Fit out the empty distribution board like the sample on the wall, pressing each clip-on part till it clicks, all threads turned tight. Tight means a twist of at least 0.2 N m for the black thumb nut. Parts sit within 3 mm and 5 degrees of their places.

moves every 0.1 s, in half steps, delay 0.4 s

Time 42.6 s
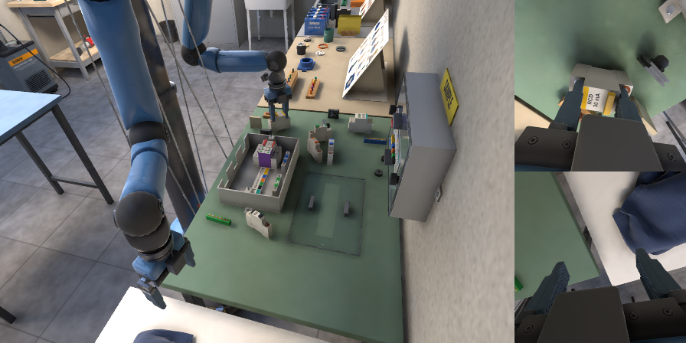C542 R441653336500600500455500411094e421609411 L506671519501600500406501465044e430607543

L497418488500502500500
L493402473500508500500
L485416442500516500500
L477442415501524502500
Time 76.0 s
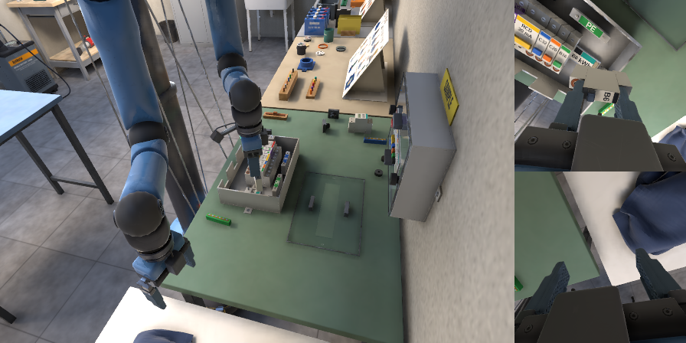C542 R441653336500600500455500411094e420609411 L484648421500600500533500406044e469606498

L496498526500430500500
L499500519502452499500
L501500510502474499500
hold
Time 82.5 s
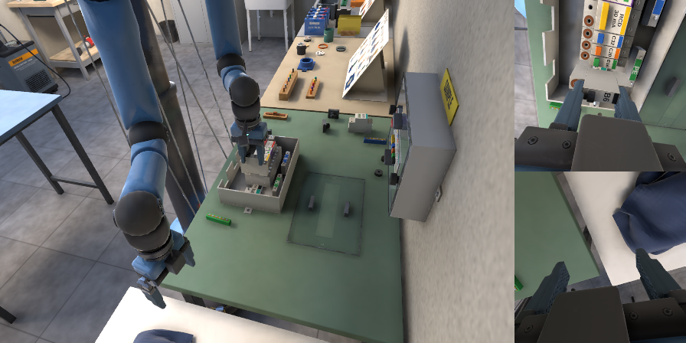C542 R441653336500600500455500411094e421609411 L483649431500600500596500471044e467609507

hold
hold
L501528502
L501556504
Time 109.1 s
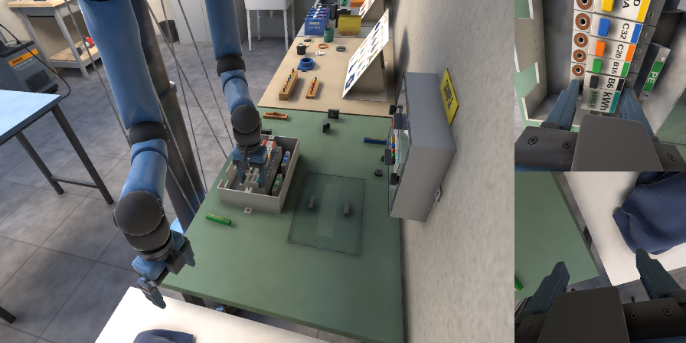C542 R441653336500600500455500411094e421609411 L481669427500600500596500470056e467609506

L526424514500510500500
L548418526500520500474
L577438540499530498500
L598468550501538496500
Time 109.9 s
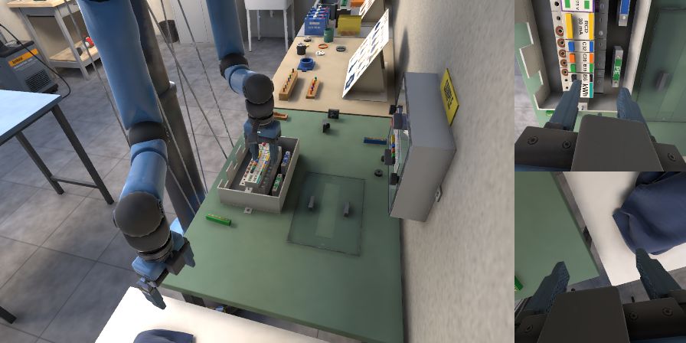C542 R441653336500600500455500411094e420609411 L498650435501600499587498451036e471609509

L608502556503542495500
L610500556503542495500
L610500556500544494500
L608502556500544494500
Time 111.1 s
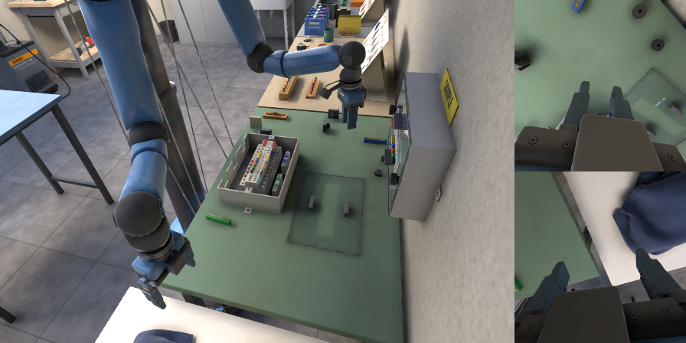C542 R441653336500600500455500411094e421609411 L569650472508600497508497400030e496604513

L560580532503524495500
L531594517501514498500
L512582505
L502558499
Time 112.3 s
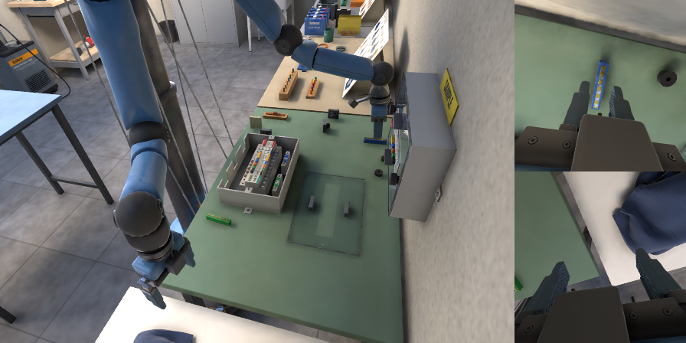C542 R441653336500600500455500411094e421609411 L594675485511599497473500404030e517592513

hold
hold
hold
hold
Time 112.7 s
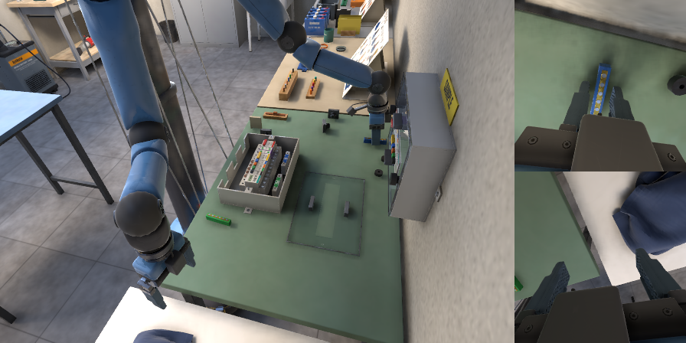C542 R441653336500600500455500411094e421609411 L594682485512599497474500403030e520589512

L500496500
L500472500
L498444499
L484418496502506499500
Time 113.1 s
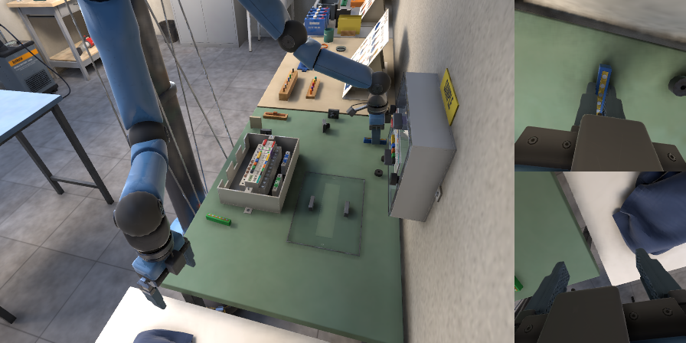C542 R441653336500600500455500411094e421609411 L594682485512599497474500403013e520589512

L468402490502516499500
L437418480502534501500
L407446469503550503500
L389476463503560505500
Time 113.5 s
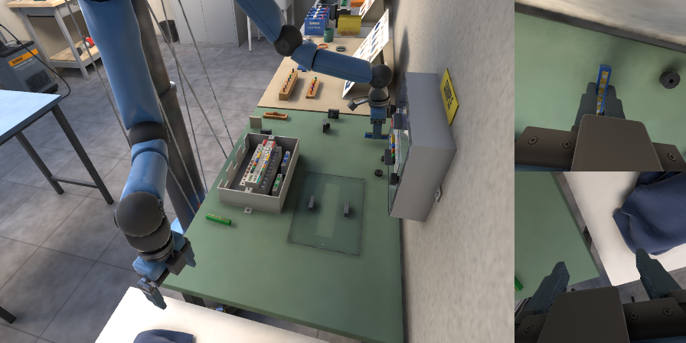C542 R441653336500600500455500411094e421609411 L593671485512599497472500404013e513595514

L382494461502564506500
L378504460501564504500
L378504460501566502500
L380504460501566502500
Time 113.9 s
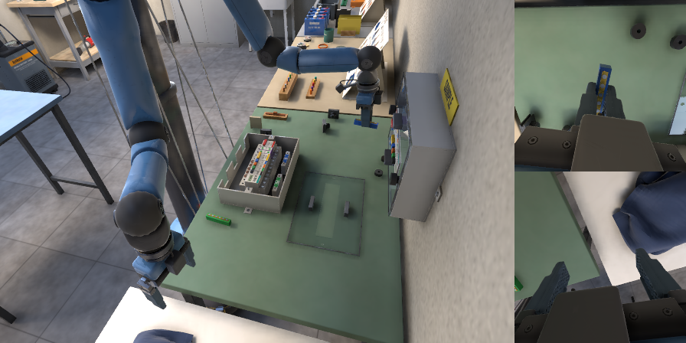C542 R441653336500600500455500411094e420609411 L575658479510599495442502418013e498604516

L380504460499566504500
L380504460499564502500
L380506460497564503500
L382506461496564501500
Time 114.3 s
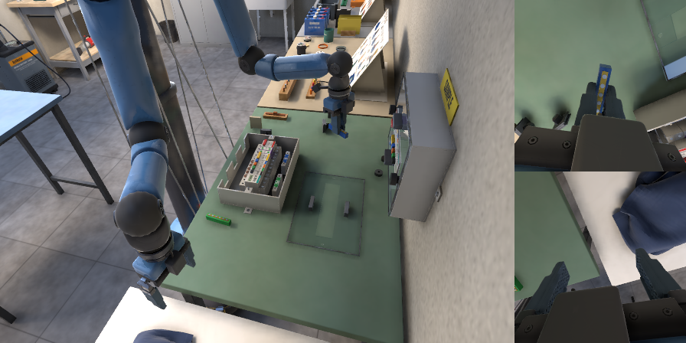C542 R441653336500600500455500411094e421609411 L549658470505600493411501455013e481610520

L387504464496562501500
L409502470496548501500
L437502480496534501500
L468502490498518501500
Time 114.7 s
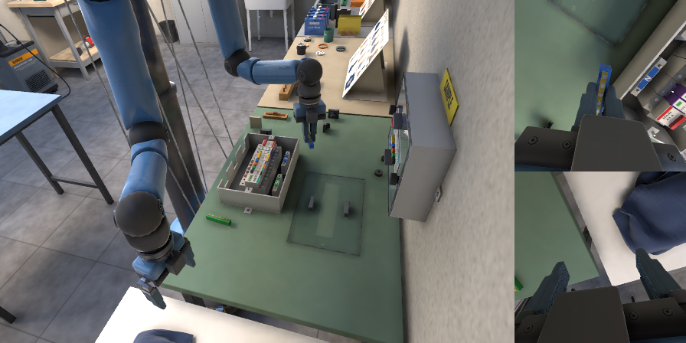C542 R441653336500600500455500411094e421609411 L523659462500600490400500502013e469612526

L491500496
L499500498
hold
L500502500
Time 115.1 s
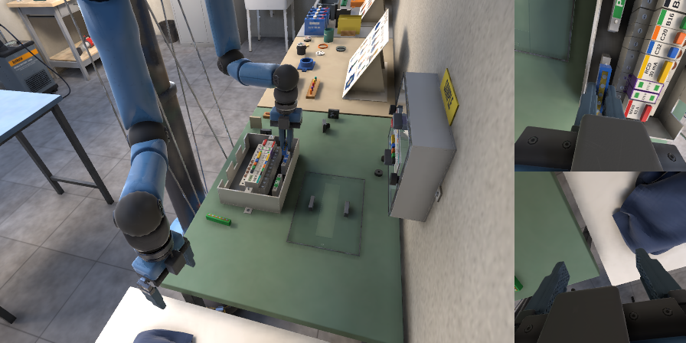C542 R441653336500600500455500411094e421609411 L509660457497599489404501528013e465613529

L500520500498502501500
L501540502499502502500
L501544502
L502536499
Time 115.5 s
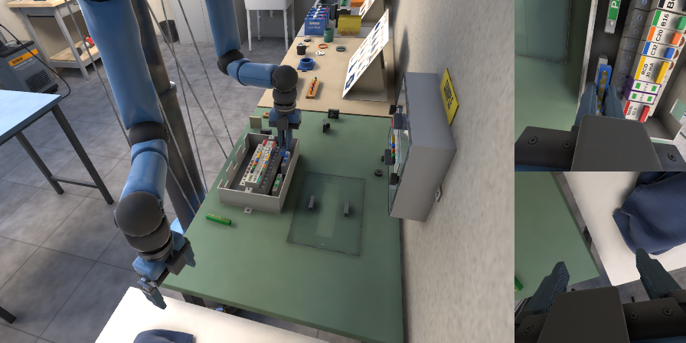C542 R441653336500600500455500411094e421609411 L509660457497599489404501528013e465613529

L502528499
L500522500
L500518500
L500522500
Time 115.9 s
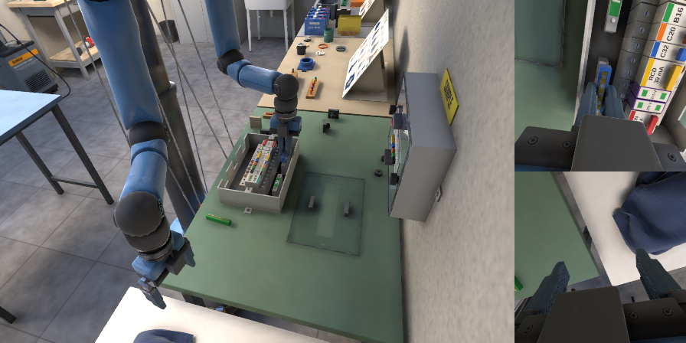C542 R441653336500600500455500411094e421609411 L509669457496599488404499529013e465613529

L500530500
L500538500
L500540500
hold
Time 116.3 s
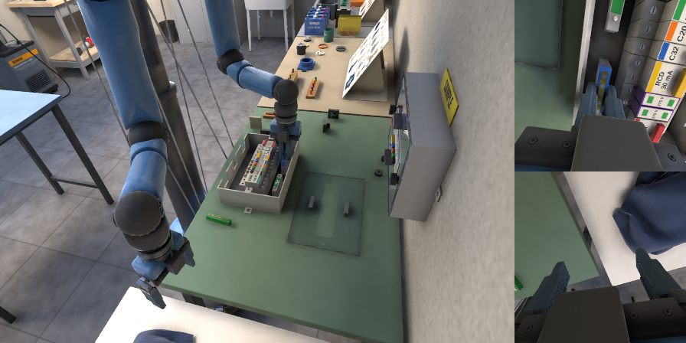C542 R441653336500600500455500411094e421609411 L509671457496599488404500529013e465613529

hold
L500522500502500501511
L500508500
L500502500
L500502500500500500500
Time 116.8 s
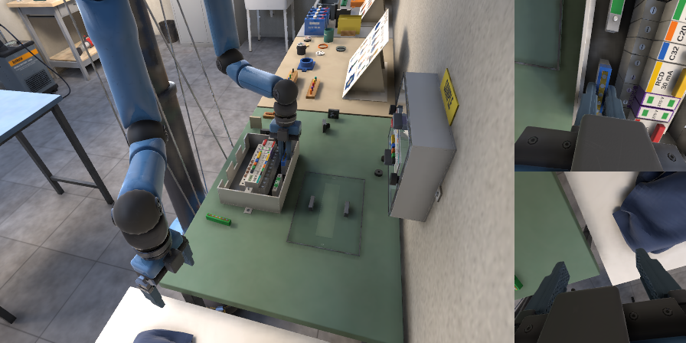C542 R440653336500600500455500411094e420609412 L509671457497599488404501529013e465613529

L500500500
hold
L500496500
L500492500
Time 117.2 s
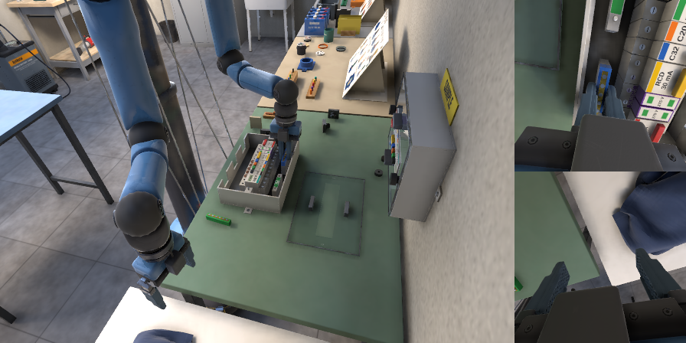C542 R441653336500600500455500411094e421609411 L509671457496599488404500529019e465613530

L500472500
L501448502
L503426503500498500500
L509418512501492502521
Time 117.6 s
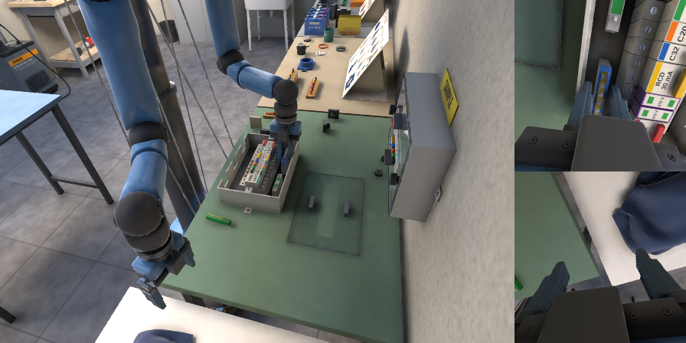C542 R441653336500600500455500411094e421609411 L509671457496599488404500529024e465613529

L525440533503478503500
L542470557505464503500
L555500576505452505500
L564518586505446505500
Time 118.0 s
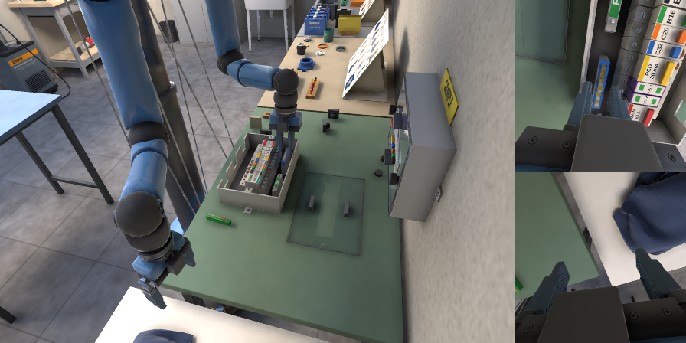C542 R441653336500600500455500411094e421609411 L509658458497599488404500528024e465613529

L568526592507442504500
L568526594507440504500
L570526593507440502500
L570526593509440502500
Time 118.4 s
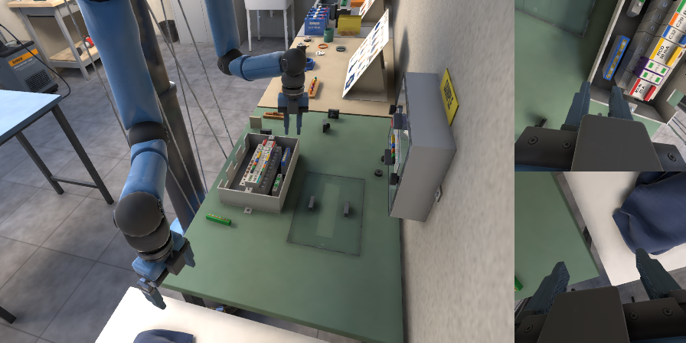C542 R441653336500600500455500411094e420609411 L519653471497599490400496499043e465613531

L570526593509440502500
L570528593506440500500
L570528593506440498500
L571526595506440500500
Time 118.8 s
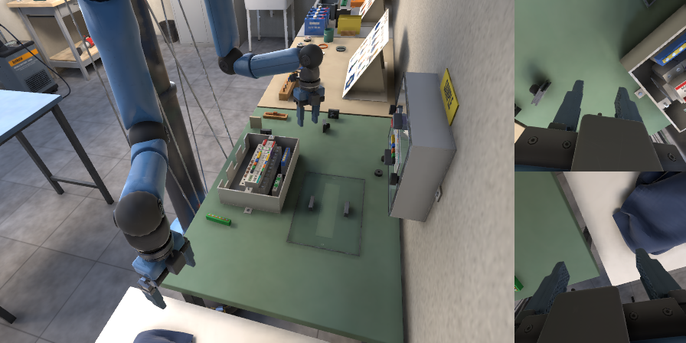C542 R441653336500600500455500411094e421609411 L534658491497600493411494455045e466613531

L570524591506442500500
L566522584506446498500
L550518565506458498500
L535512545504472499500
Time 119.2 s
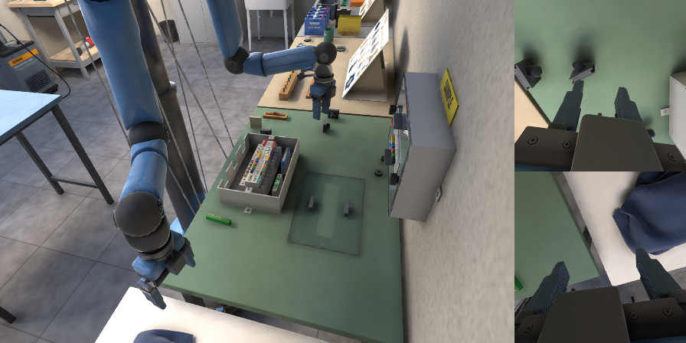C542 R441653336500600500455500411094e420609411 L550664511498600496440496420045e474612531

L516506523503484497500
L504502507
hold
hold
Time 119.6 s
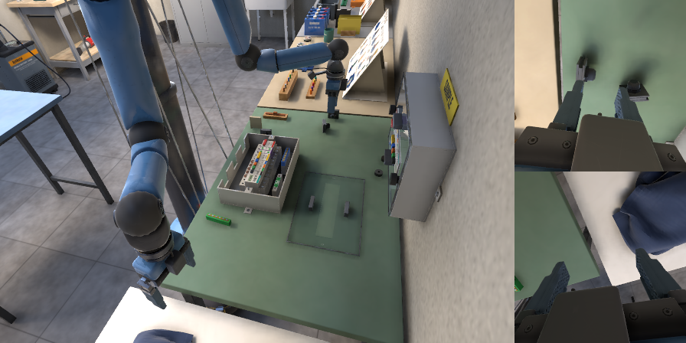C542 R441653336500600500455500411094e421609411 L562669528499600499471499404045e483611532

L501530502500508500500
L499558504500514500500
L499564502
L500552500500504500481
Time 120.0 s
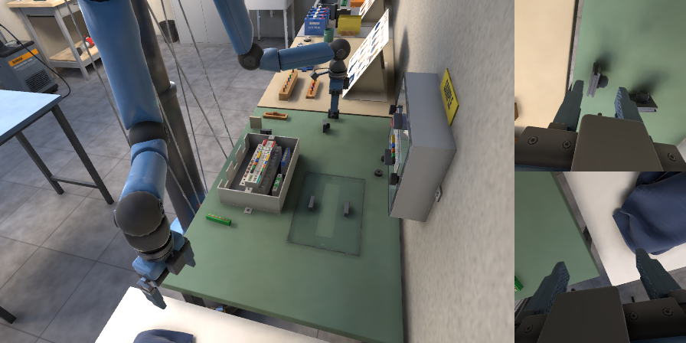C542 R441653336500600500455500411094e421609411 L563669529500600500476500403045e483611533

L500528500
hold
hold
L498500501
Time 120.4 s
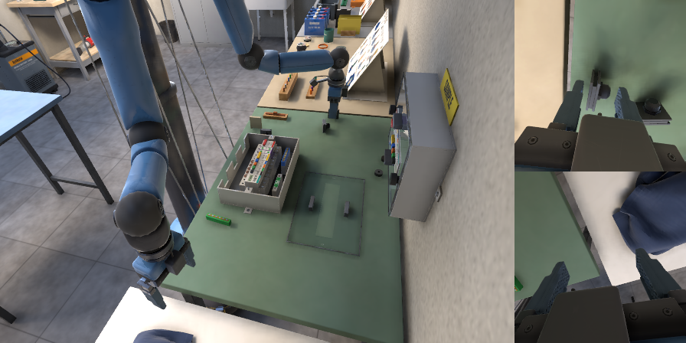C542 R441653336500600500455500411094e421609411 L563680530500600500470500405045e484610533

hold
L500494500500500500496
L500470500
L498442499
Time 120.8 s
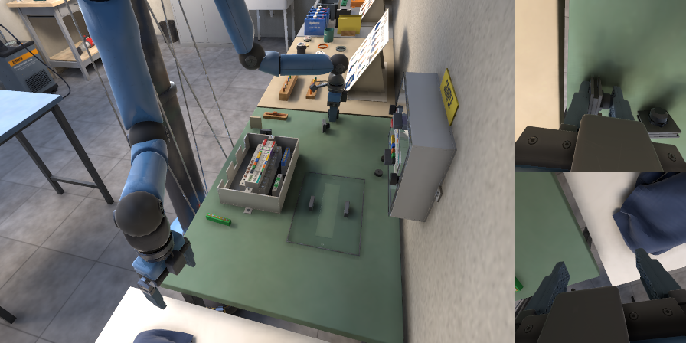C542 R441653336500600500455500411094e421609411 L563683530500600500469500405030e484610533

L485412491500506500500
L466398480501516502500
L434420464501532502500
L406454448501544502500
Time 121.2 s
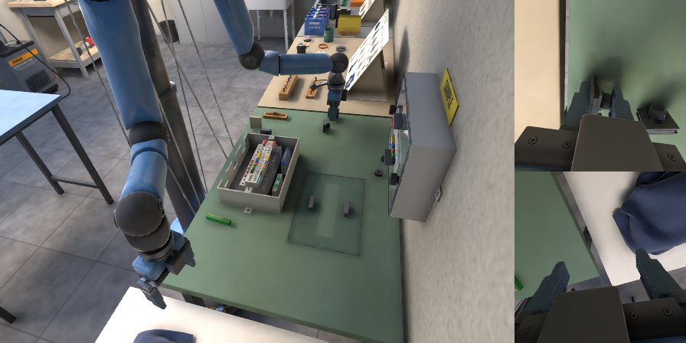C542 R441653336500600500455500411094e421609411 L563678530500600500469500405030e483611533

L391480440499550504500
L386496437499554504500
L386504437499554502500
L386506437499554502500
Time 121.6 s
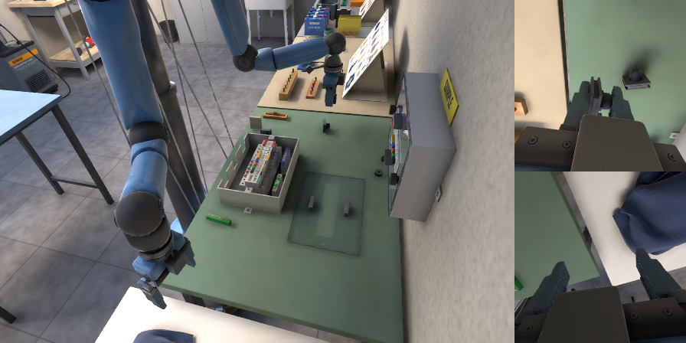C542 R441653336500600500455500411094e421609411 L553660524500600500453500412030e471613532

L386506437499554504500
L388506437499554504500
L388504437497554505500
L386504437497556505500
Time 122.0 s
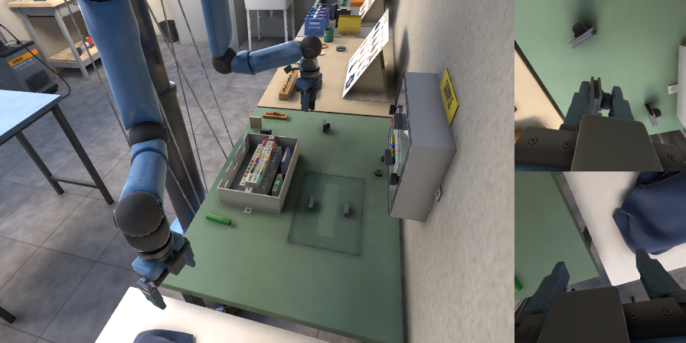C542 R441653336500600500455500411094e420609411 L528659510499600501423500436030e453612537

L386506437497554503500
L386506437497554503500
L388504439497554505500
L395504441497550505500
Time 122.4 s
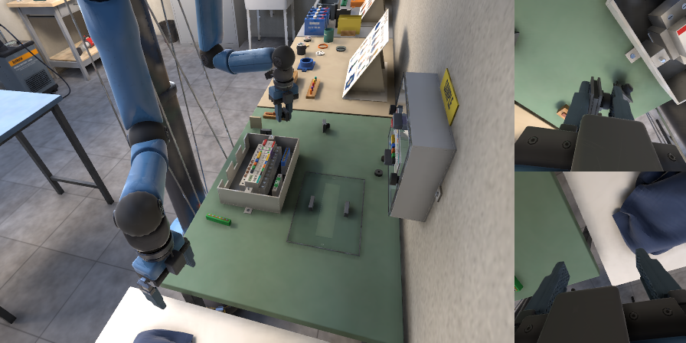C542 R441653336500600500455500411094e421609411 L504659497497600502404498472030e446610549

L415504452497540505500
L439504466497528505500
L468502482499514502500
hold
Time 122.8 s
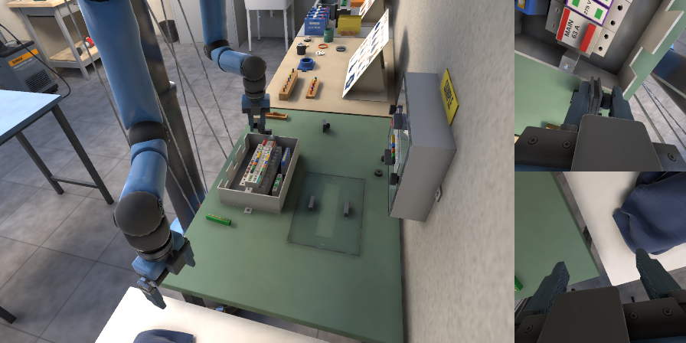C542 R441653336500600500455500411094e421609411 L480660484497600502401496512030e454610556

hold
hold
hold
L500512500501500502500
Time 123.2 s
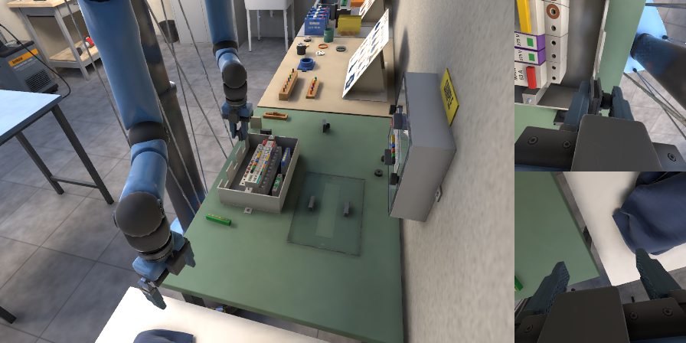C542 R441653336500600500455500411094e421609411 L469661477495600502404495529030e458610555

L500524500503502503500
L499522498
L501512498500500500500
L502504499
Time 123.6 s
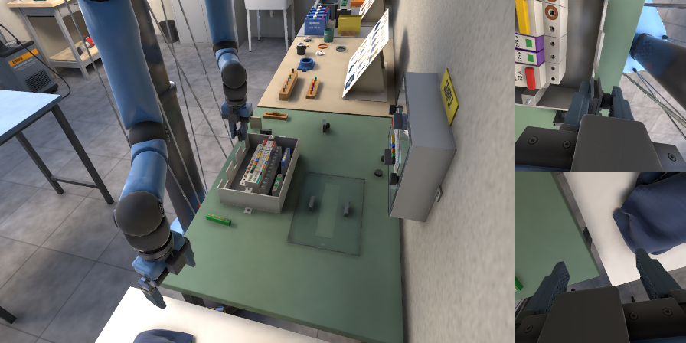C542 R441653336500600500455500411094e421609411 L469661478495600501404495529030e458610555

L501502504
L499502504
hold
L498500501
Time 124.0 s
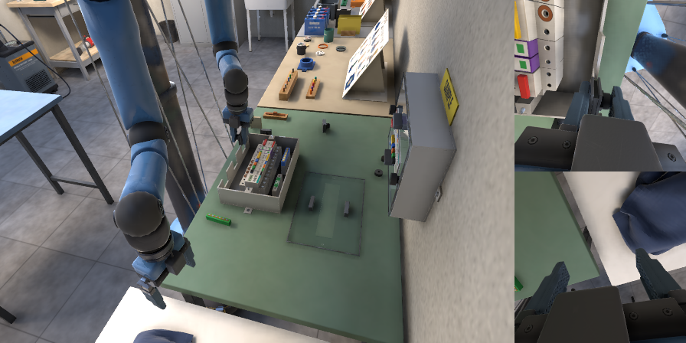C542 R441653336500600500455500411094e421609411 L469665477494600503405493530030e458611554

L498502499
L499504498
L500506500
L501520502
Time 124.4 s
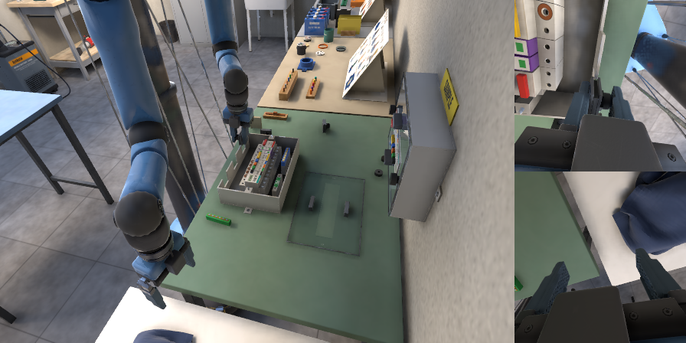C542 R441653336500600500455500411094e421609411 L469665478494600502405493529030e458610555

L501534502
L500536500
L500532500
L500526500
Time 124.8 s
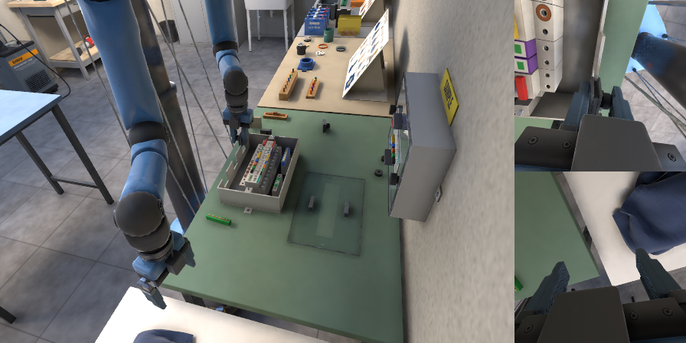C542 R441653336500600500455500411094e421609411 L469667477494600503405493529030e458610555

L500518500
L500508500
hold
hold
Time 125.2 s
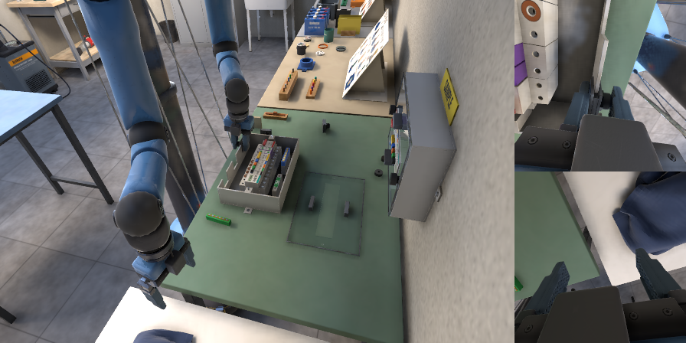C542 R441653336500600500455500411094e421609411 L469674478494600503405493529030e458610554

hold
L500506500500500500511
L500504500
L500502500
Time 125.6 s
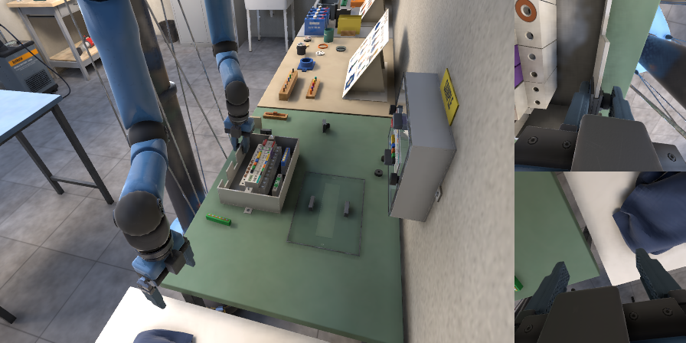C542 R441653336500600500455500411094e420609412 L469675478494600502405494529030e458610554

L500500500
hold
L500496500
L501496502
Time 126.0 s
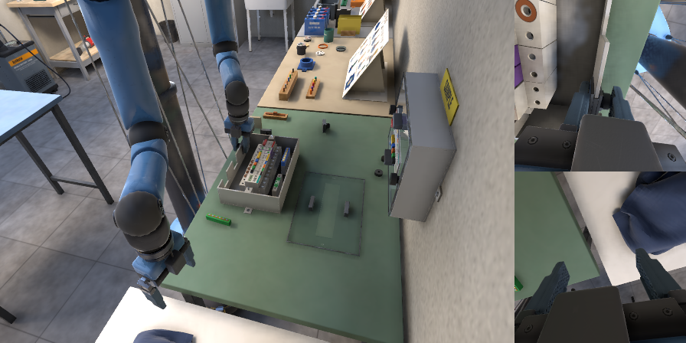C542 R441653336500600500455500411094e420609412 L469675478494600503405494529038e458611554

L501492502
L500478500
L500460500499500498500
L500442500498500494500
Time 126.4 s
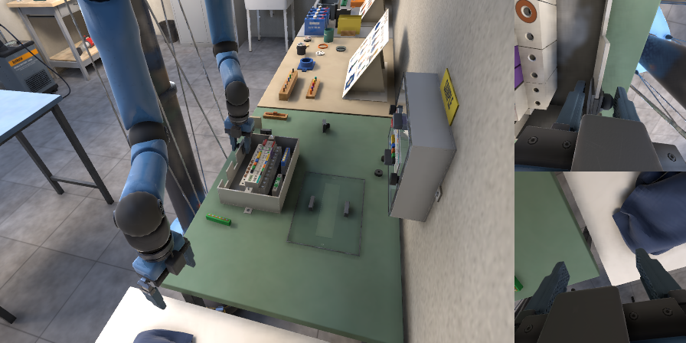C542 R441653336500600500455500411094e421609411 L469675477494600502405494529041e458610554

L502432499498500492500
L502440499497500495500
L502458499498500494500
L500480500
